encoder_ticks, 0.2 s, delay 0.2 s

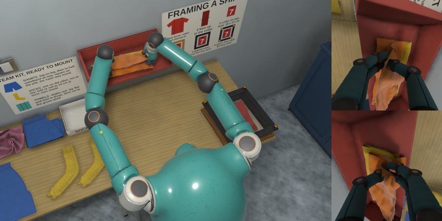R joints 104 25 -53 41 64 -87 -146, 695 -78 391, 47 2 -88, -88 -1 -47, 0, tips 0 -2 141, 12 8 145, -12 6 145. L joints 105 34 -64 44 -104 83 31, 702 146 389, 46 0 -89, 89 0 46, 0, tips 0 3 142, 12 -4 144, -12 -4 144. Torso joints 486. Base. Camera -374 307 1491, 53 -25 -81, -41 -91 1
3229,2333,1451,2512,2773,1060,382,0,0,-2,141,12,8,145,-12,6,145,3238,2440,1322,2548,859,2995,2405,0,0,3,142,12,-4,144,-12,-4,144,486,0,0,2048

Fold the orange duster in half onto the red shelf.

3229,2345,1449,2540,2752,1087,398,0,0,13,133,12,-8,137,-12,-8,138,3245,2450,1319,2569,839,2968,2420,0,0,-13,132,12,10,137,-12,9,138,486,0,0,2048
